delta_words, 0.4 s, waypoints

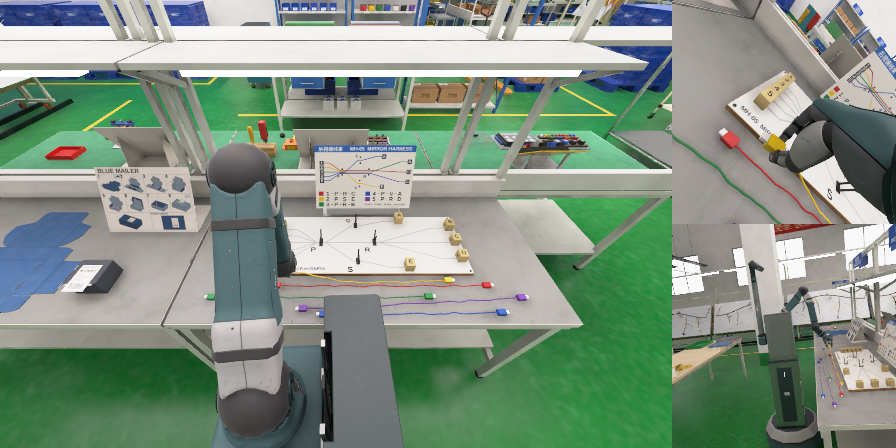R -174 781 519, 0 100 0, -9 0 100, 6, tips 15 32 124, 16 62 125, 7 45 63. Base. Head -92 46. Camera 1709, 0 72 70, 100 0 0

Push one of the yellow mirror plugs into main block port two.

R left 3 up 3 near 1 tipaway 0 close 6t505537481i507463481m500500500 B500500500 E501500
